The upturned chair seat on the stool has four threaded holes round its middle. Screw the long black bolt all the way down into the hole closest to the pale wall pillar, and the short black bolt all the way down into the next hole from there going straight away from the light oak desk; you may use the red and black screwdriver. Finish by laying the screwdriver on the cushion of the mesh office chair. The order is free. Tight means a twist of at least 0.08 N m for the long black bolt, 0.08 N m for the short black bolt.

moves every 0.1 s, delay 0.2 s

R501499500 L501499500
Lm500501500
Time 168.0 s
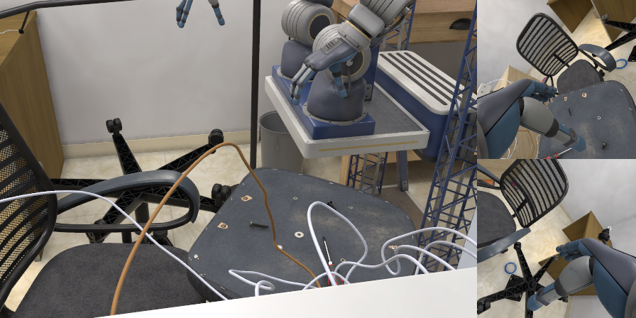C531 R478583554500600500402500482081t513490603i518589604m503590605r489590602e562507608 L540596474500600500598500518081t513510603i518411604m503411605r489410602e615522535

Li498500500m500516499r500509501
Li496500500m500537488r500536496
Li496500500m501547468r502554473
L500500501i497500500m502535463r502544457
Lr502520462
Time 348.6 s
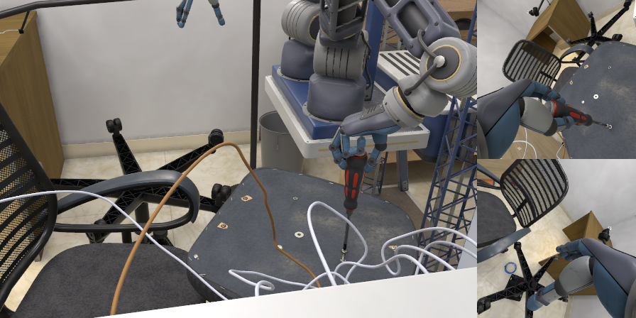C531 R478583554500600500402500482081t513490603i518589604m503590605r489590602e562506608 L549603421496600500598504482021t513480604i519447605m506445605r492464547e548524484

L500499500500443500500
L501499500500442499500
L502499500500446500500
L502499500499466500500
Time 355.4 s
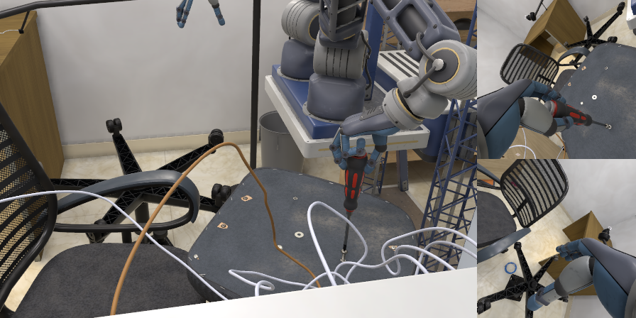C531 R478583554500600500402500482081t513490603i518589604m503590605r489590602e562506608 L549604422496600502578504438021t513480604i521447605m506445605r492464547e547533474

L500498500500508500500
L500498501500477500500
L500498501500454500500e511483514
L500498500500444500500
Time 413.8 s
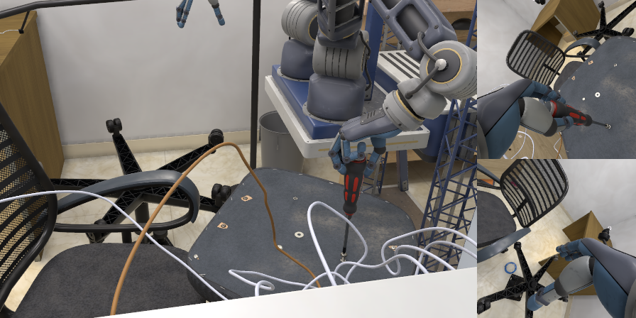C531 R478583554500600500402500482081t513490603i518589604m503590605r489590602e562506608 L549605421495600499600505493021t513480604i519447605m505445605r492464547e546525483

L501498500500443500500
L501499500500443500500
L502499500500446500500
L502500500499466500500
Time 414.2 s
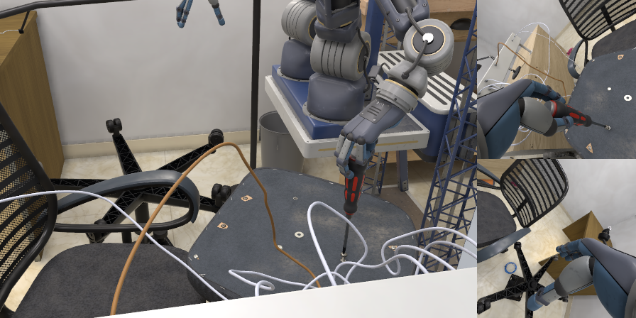C531 R478583554500600500402500482081t513490603i518589604m503590605r489590602e562506608 L548605421497600496570505571021t513480604i519447605m505445605r492464547e544515501

L502501500499492499500
L501500499500523499500
L500500500500547499500
L501500501500557500500
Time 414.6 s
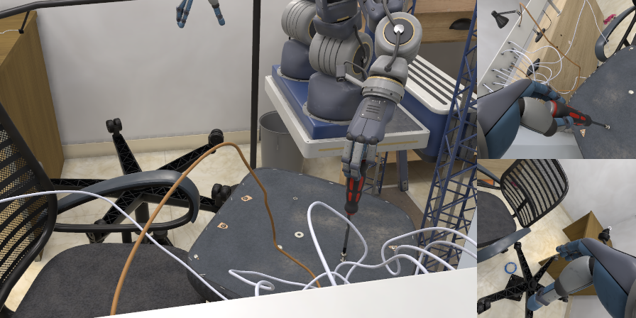C531 R478583554500600500402500482081t513490603i518589604m503590605r489590602e562506608 L549605421498600496558505582021t513480604i519447605m505445605r492464547e543514504

L501500501500558500500
L501500501500558500500
L502500502500559501500
L502500502501558501500t500479493
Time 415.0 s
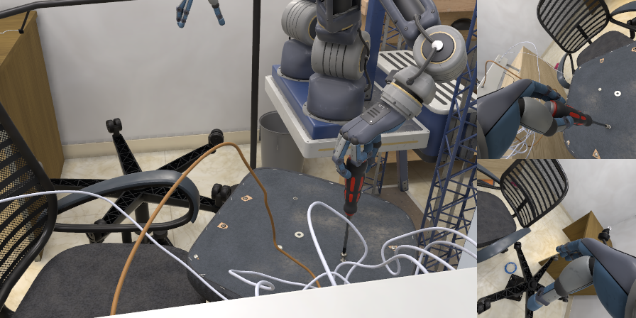C531 R478583554500600500402500482081t513490603i518589604m503590605r489590602e562506608 L548605421496600498599504510021t513480604i519447605m505445605r492464547e546523486

L502500501501558500500
L501500500500558500500
L501500500500554500500
L501500501500533500500
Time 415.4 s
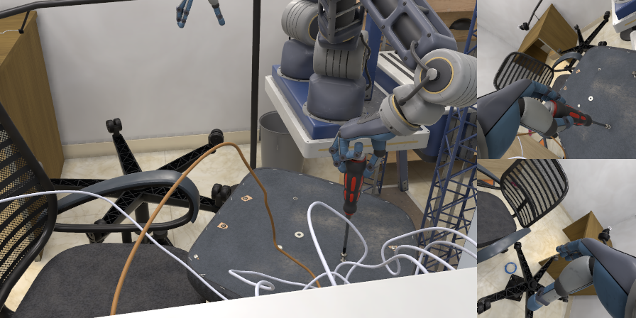C531 R478583554500600500402500482081t513490603i518589604m503590605r489590602e562506608 L549606422496600502571504430021t513480604i519447605m505445605r492464547e546534473

L500500501500512500500
hold
L501500500
L501499500
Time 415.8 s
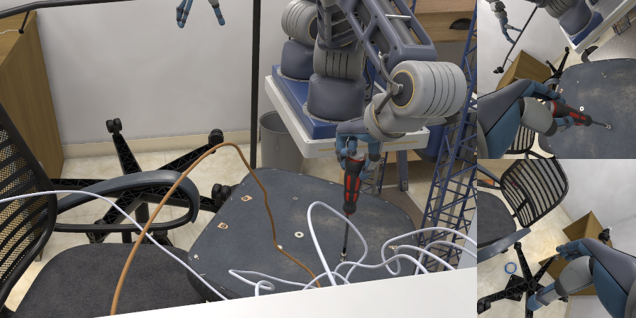C531 R478583554500600500402500482081t513490603i518589604m503590605r489590602e562506608 L549606422497600504546505412021t513480604i519447605m505445605r492464547e544537471

hold
L500498501500496500500t499479493
L500498501500475500500
L500498501500454500500
L501498500500444501500
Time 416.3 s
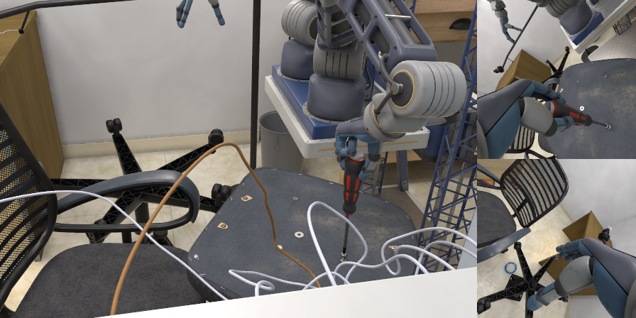C531 R478583554500600500402500482081t513490603i518589604m503590605r489590602e562506608 L549605422497600503553504415021t512480604i519447605m505445605r492464547e545536472

L500498500499442501500
L500498500499442500500
L500498500500442500500
L501498500500443500500
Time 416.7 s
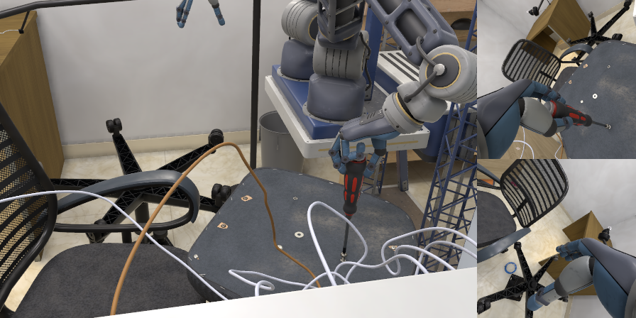C531 R478583554500600500402500482081t513490603i518589604m503590605r489590602e562506608 L549605421495600499598504482021t512480604i519447605m505445605r492464547e546525483

L501498500500443500500
L501499500500442500500
L501499500500446500500
L502500500499467500500
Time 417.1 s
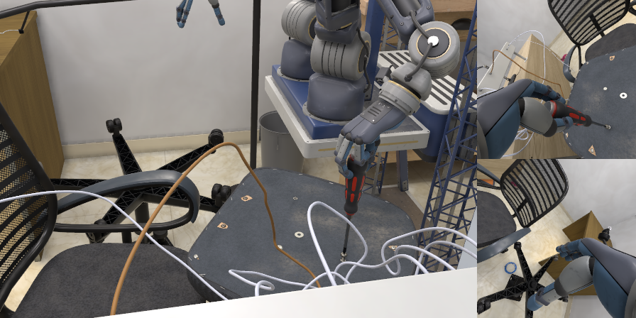C531 R478583554500600500402500482081t513490603i518589604m503590605r489590602e562506608 L549605421497600496577505564021t512480604i519447605m505445605r492464547e543515501

L502501500499492499500
L501500500500522499500
L500500500500547500500
L501500500500557500500
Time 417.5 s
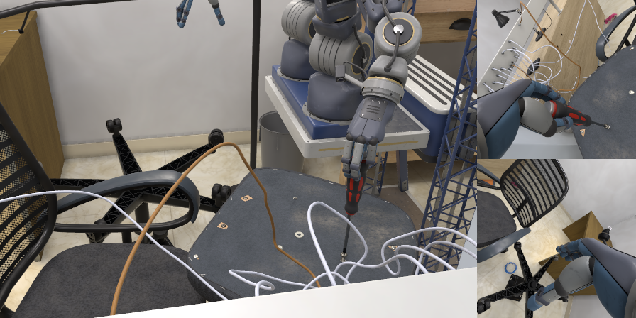C531 R478583554500600500402500482081t513490603i518589604m503590605r489590602e562506608 L549606421498600495551505586021t512480604i519447605m505445605r492464547e542514504

L501500501500559500500
L501500502500559500500
L502500502500559500500
L502500501501558500500
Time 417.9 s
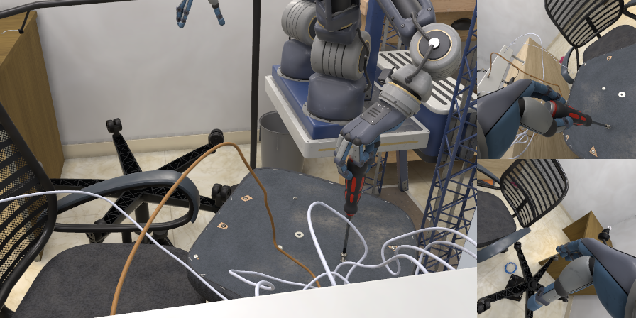C531 R478583554500600500402500482081t513490603i518589604m503590605r489590602e562506608 L549606421496600498598504520021t512480604i519447605m505445605r492464547e545523486

L502500501501558500500
L501500501500558501500
L501500501500553501500
L501499500500533500500
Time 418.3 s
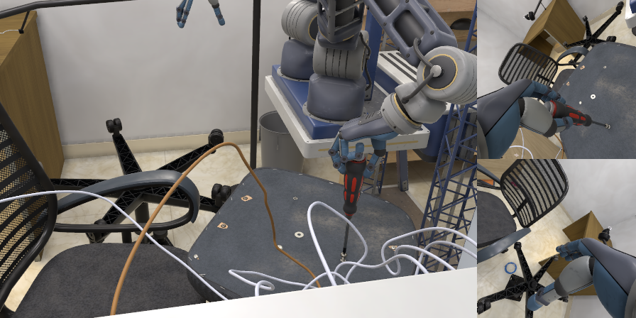C531 R478583554500600500402500482081t513490603i518589604m503590605r489590602e562506608 L549606422496600502578504437021t512480604i519447605m505445605r492464547e545534473

L500498500500508500500
L500498501500478500500
L500498501500454500500
L500498500500443500500
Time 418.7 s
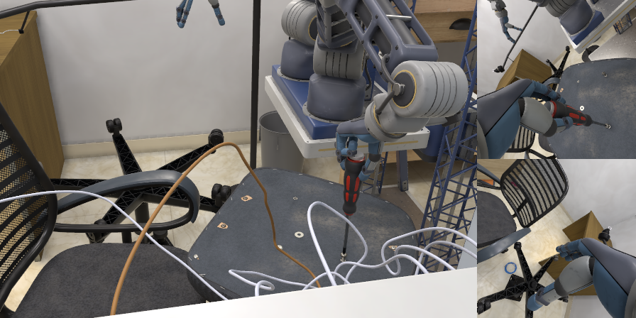C531 R478583554500600500402500482081t513490603i518589604m503590605r489590602e562506608 L549606422497600503552505415021t512480604i519447605m505445605r492464547e544536472

L500498500500442500500t502479494e506473527
L500498500499442500500
L501498500499442500500
L501498500500442501500
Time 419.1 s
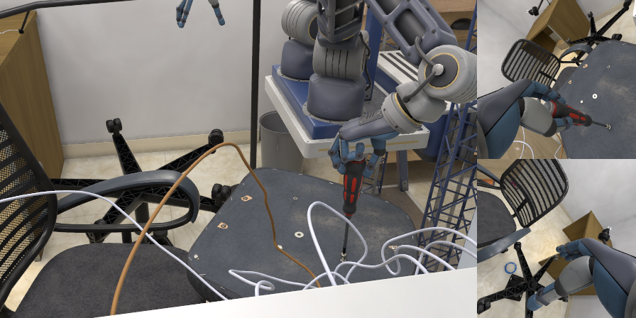C531 R478583554500600500402500482081t513490603i518589604m503590605r489590602e562506608 L549605421496600500598504482021t512480604i519447605m505445605r492464547e546525483

L501498500500442501500
L501499500500443500500
L501499500500447499500
L501500500500466499500
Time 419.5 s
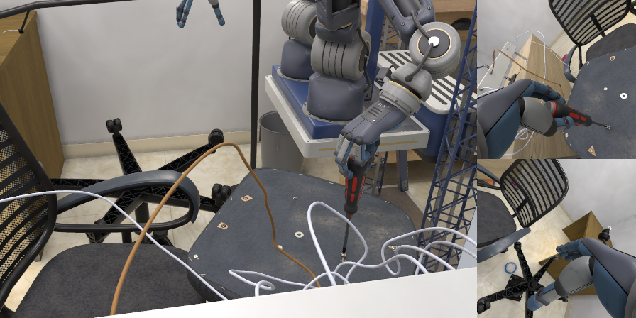C531 R478583554500600500402500482081t513490603i518589604m503590605r489590602e562506608 L549605421496600496577505564021t512480604i519447605m505445605r492464547e544515501

L501501500499492500500
L501500499499523500500
L500500500500547499500
L501500501500557499500
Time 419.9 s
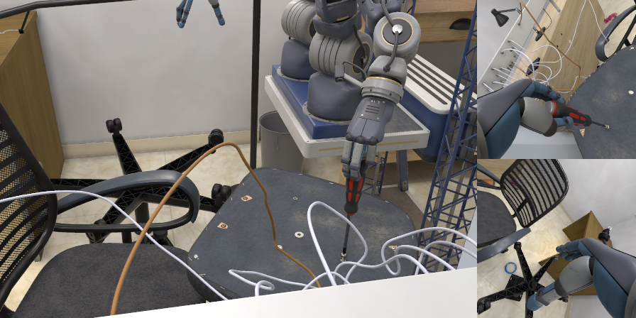C531 R478583554500600500402500482081t513490603i518589604m503590605r489590602e562506608 L549606421498600495551505586021t513480604i519447605m505445605r492464547e543514504

L501500502500559500500
L502500501500559501500
L502500501500558500500
L502500501500558500500
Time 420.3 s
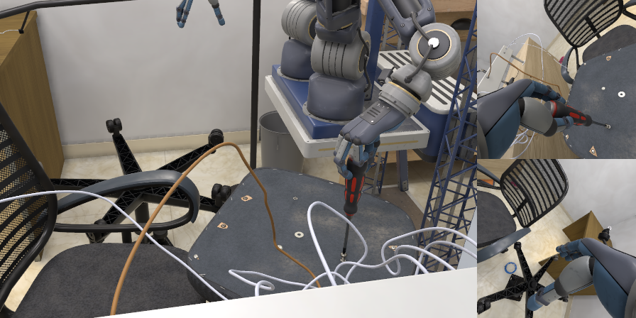C531 R478583554500600500402500482081t513490603i518589604m503590605r489590602e562506608 L548606421496600497598504520021t513480604i519447605m505445605r492464547e546523486

L501500501501558500500
L501500501501558500500
L501500501500554500500
L501500500500533500500
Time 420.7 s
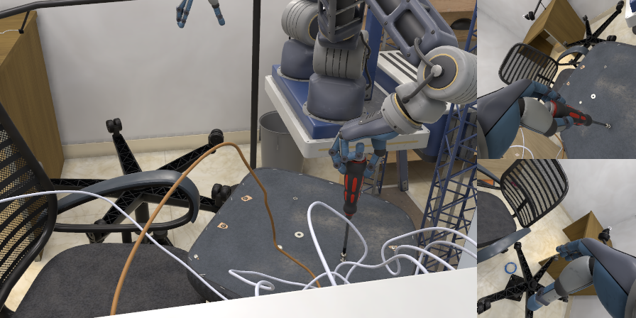C531 R478583554500600500402500482081t513490603i518589604m503590605r489590602e562506608 L549606422496600502578504438021t513480604i519447605m505445605r492464547e546534473

L501500500500512500500
Lt500479493i499506498
hold
hold
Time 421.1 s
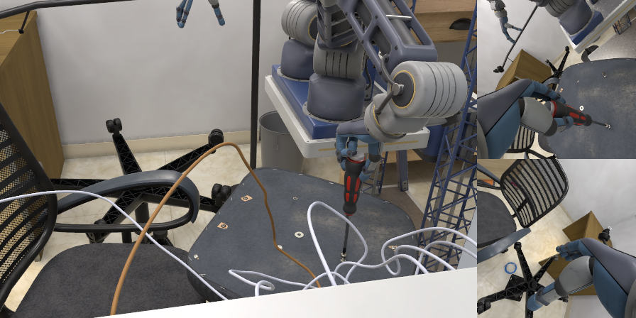C531 R478583554500600500402500482081t513490603i518589604m503590605r489590602e562506608 L549606422497600503547504412021t513480604i519447605m505445605r492464547e544537471

L500499501
L500498501500496500500
L500498501500476500500
L500498501500454500500
L501498500500444501500
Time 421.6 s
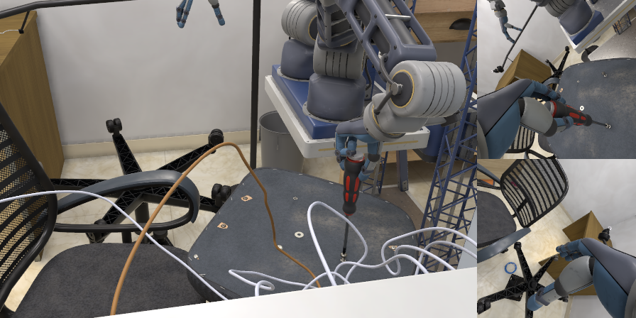C531 R478583554500600500402500482081t513490603i518589604m503590605r489590602e562506608 L549606422497600503552504415021t512480604i519447605m505445605r492464547e545536472

L500498500500442501500
L500498500500442500500
L500498500500442500500
L501498500499442500500
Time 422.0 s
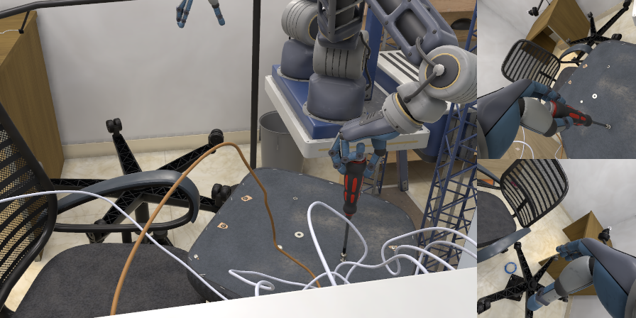C531 R478583554500600500402500482081t513490603i518589604m503590605r489590602e562506608 L549606421495600500598505482021t512480604i519447605m505445605r492464547e545526482

L501498500499442500500
L501499500500443500500
L501499500500447500500
L502500500500466500500
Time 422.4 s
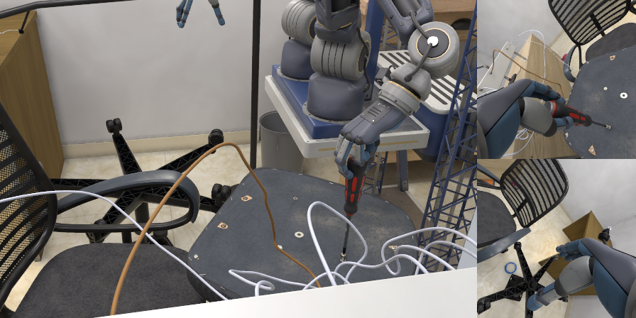C531 R478583554500600500402500482081t513490603i518589604m503590605r489590602e562506608 L549605421497600496577505564021t512480604i519447605m505445605r492464547e543515501

L501501500499492500500
L500500499499523499500
L500500500500546499500
L501500501500557500500
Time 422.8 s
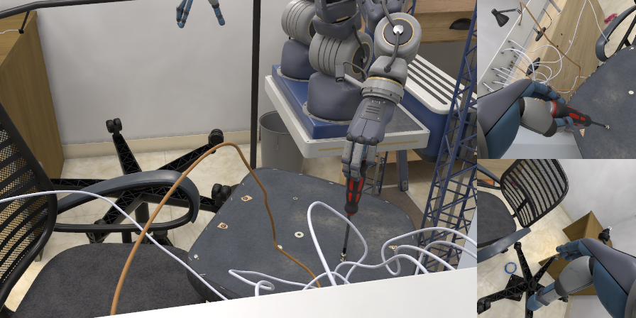C531 R478583554500600500402500482081t513490603i518589604m503590605r489590602e562506608 L549606421498600495551505586021t512480604i519447605m505445605r492464547e542514504

L502500502500559500500
L502500502500559500500
L501500501501558500500
L502500501501558500500
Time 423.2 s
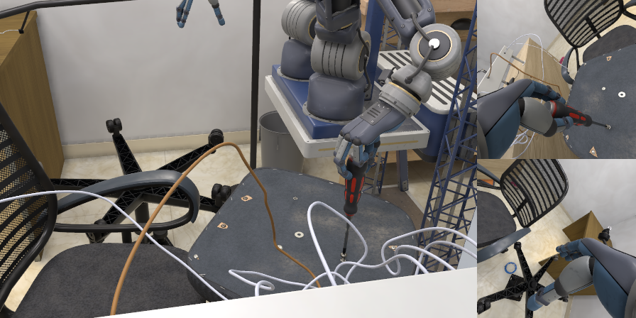C531 R478583554500600500402500482081t513490603i518589604m503590605r489590602e562506608 L549606421496600497598504520021t512480604i519447605m505445605r492464547e545523486

L502500501500558500500
L501500501500558501500
L501500501501554500500
L501499500500533500500
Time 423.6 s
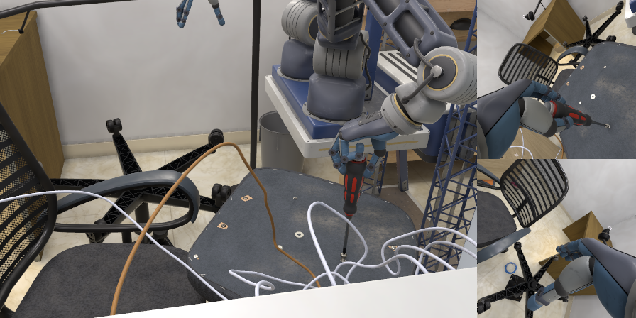C531 R478583554500600500402500482081t513490603i518589604m503590605r489590602e562506608 L549606422496600501578504438021t512480604i519448605m505445605r492464547e545534473

L500498500500508500500
L500498501500478500500
L500498501500454500500
L500498500500443500500
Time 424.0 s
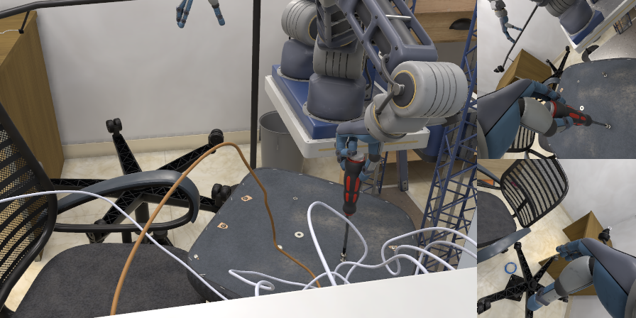C531 R478583554500600500402500482081t513490603i518589604m503590605r489590602e562506608 L549606422497600503552505415021t512480604i519448605m505445605r492464547e544536472

L500498500499441501500
L500498500499442501500e503472533
L500498500500442500500
L500498500500442500500
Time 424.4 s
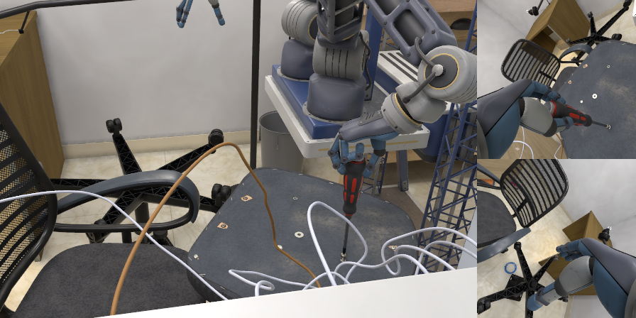C531 R478583554500600500402500482081t513490603i518589604m503590605r489590602e562506608 L549606421495600499598505482021t512480604i519448605m505445605r492464547e546526483

L501498500500443500500
L502499500500443500500
L502499500500446500500
L501500500499466500500
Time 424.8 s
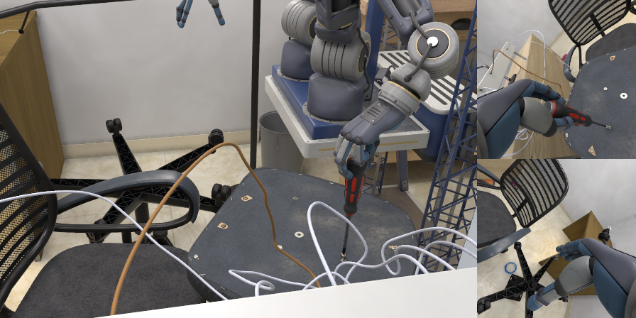C531 R478583554500600500402500482081t513490603i518589604m503590605r489590602e562506608 L549605421497600496577505564021t512480604i519448605m505445605r492464547e543515501

L501501500499492499500
L501500499500523499500
L500500500500547500500
L501500501500557500500
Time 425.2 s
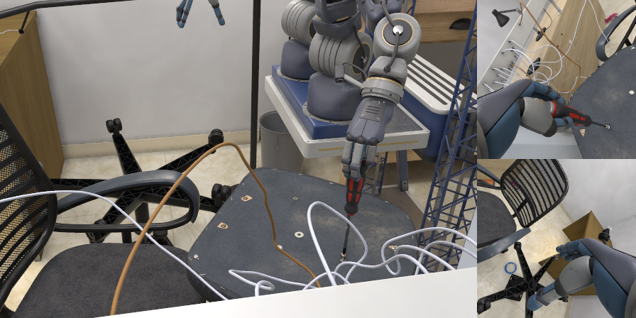C531 R478583554500600500402500482081t513490603i518589604m503590605r489590602e562506608 L549606421498600495551505586021t512480604i519448605m505445605r492464547e543514504

L501500502500559500500
L502500502500559500500
L502500501500558500500
L502500501501558500500
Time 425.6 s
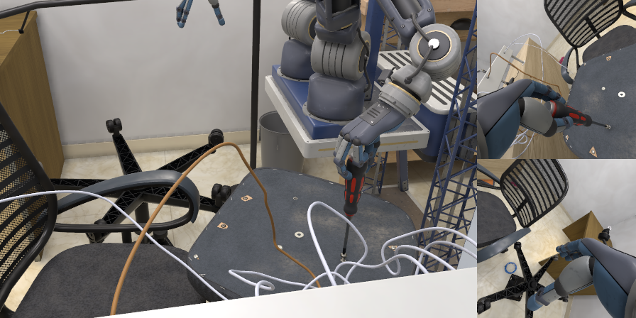C531 R478583554500600500402500482081t513490603i518589604m503590605r489590602e562506608 L549606421496600497598504520021t512480604i519448605m505445605r492464547e545523486

L501500501501558500500
L501500501500558500500
L501500501500553501500
L501500500501533500500
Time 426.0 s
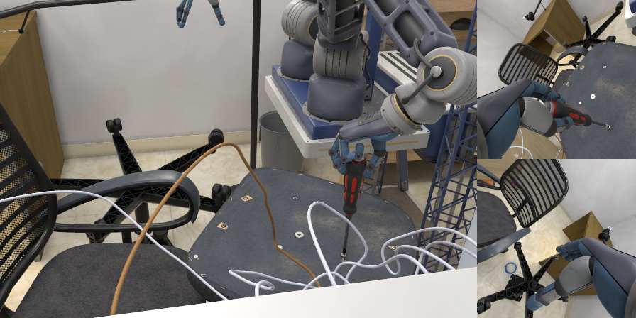C531 R478583554500600500402500482081t513490603i518589604m503590605r489590602e562506608 L549606422496600502578504438021t512480604i519448605m505445605r492464547e545534473

L501500500500512500500
hold
hold
L500498501
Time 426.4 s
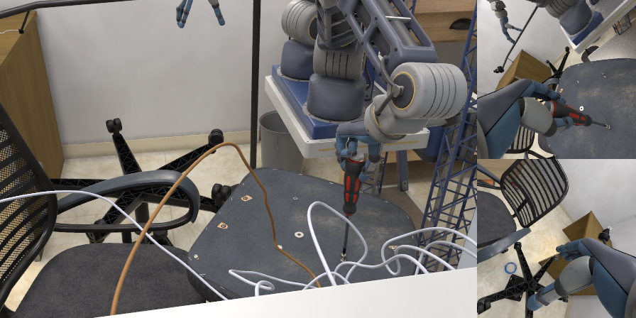C531 R478583554500600500402500482081t513490603i518589604m503590605r489590602e562506608 L549606422497600504547505412021t512480604i519448605m505445605r492464547e544537471

L500498501500496500500
L500498501500476500500
L500498500500454500500
L501498500500444500500
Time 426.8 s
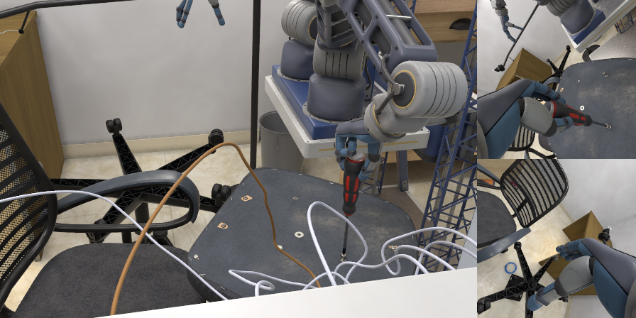C531 R478583554500600500402500482081t513490603i518589604m503590605r489590602e562506608 L549606422497600503559504420021t512480604i519448605m505445605r492464547e544536472

L500498500500442500500
L500498500499442501500
L500498500499442501500
L501498500500442500500
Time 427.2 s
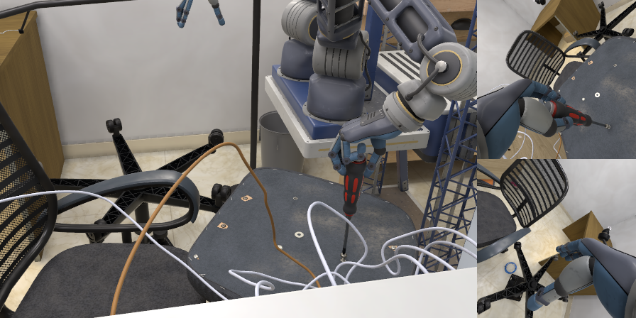C531 R478583554500600500402500482081t513490603i518589604m503590605r489590602e562506608 L549606421495600499600505493021t512480604i519448605m505445605r492464547e545526482

L501499500500442500500
L501499500500443500500
L501499500500447500500
L501500500500466500500
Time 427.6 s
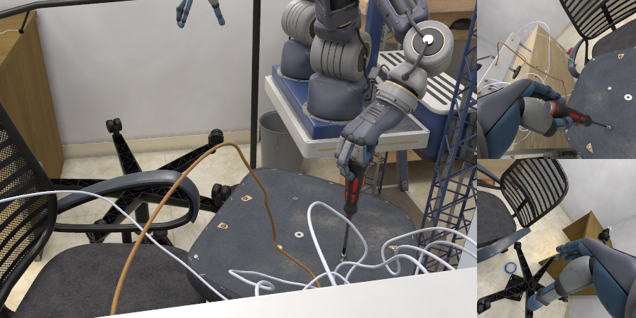C531 R478583554500600500402500482081t513490603i518589604m503590605r489590602e562506608 L549606421497600496570505572021t512480604i519448605m505445605r492464547e543515500

L501500500500492500500
L501500500499523499500
L501500500499546499500
L501500501500557500500
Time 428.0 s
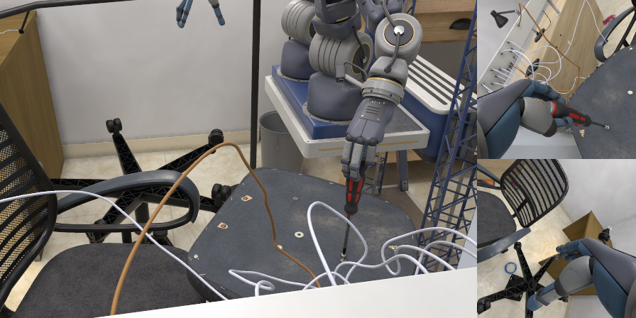C531 R478583554500600500402500482081t513490603i518589604m503590605r489590602e562506608 L549606421498600495558505581021t512480604i519448605m505445605r492464547e542514504

L501500501500559500500
L501500501500559500500
L501500502501558500500
L502500502501558500500
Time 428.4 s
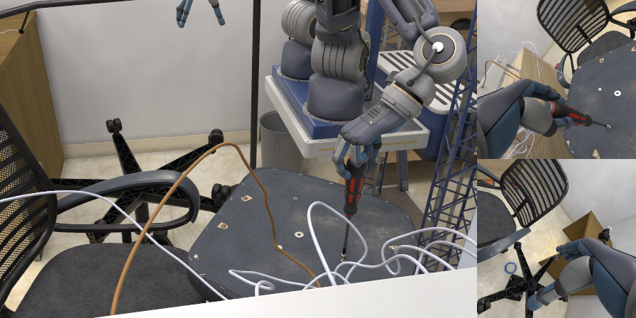C531 R478583554500600500402500482081t513490603i518589604m503590605r489590602e562506608 L548606421496600498599504509021t512480604i519448605m505445605r492464547e545523486

L502500501500558500500
L502500500500558500500
L501500500501554500500
L500499501501533500500
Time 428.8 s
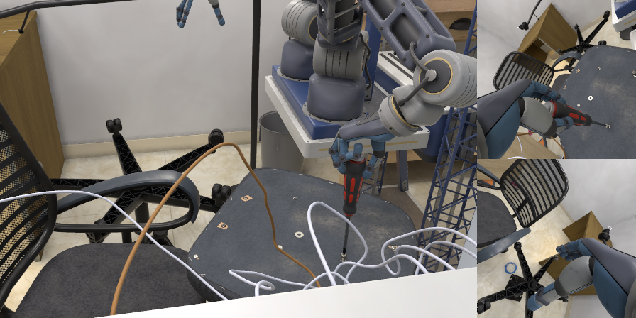C531 R478583554500600500402500482081t513490603i518589604m503590605r489590602e562506608 L549606422496600502571504430021t512480604i519448605m505445605r492464547e545534473

L500498501500508501500
L501498501499478501500
L500498500499454500500
L500498500500443500500
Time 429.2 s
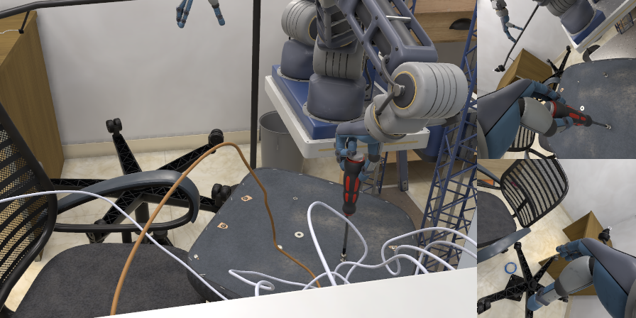C531 R478583554500600500402500482081t513490603i518589604m503590605r489590602e562506608 L549606422496600503559505419021t512480604i519448605m505445605r492464547e544536472

L500498500500442500500
L500498500500442500500
L500498500500442501500e500472537
L500498500500442501500
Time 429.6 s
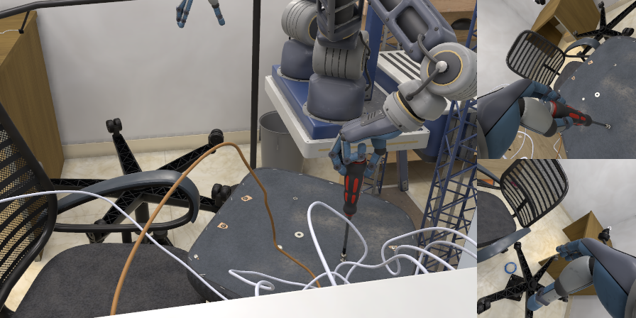C531 R478583554500600500402500482081t513490603i518589604m503590605r489590602e562506608 L549606421496600499600504493021t512480604i519448605m505445605r492464547e545526482

L501498500500442500500
L501499500500443499500
L501499500500447500500
L501500500499466500500
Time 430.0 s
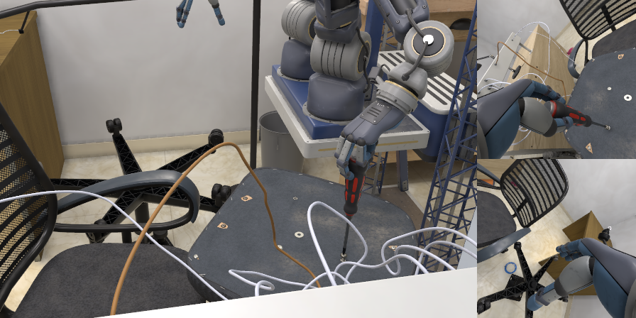C531 R478583554500600500402500482081t513490603i518589604m503590605r489590602e562506608 L549606421497600496570505572021t512480604i519448605m505445605r492464547e543515501

L502501500499492499500
L501500499500523499500
L500500500500547500500
L501500501500557500500
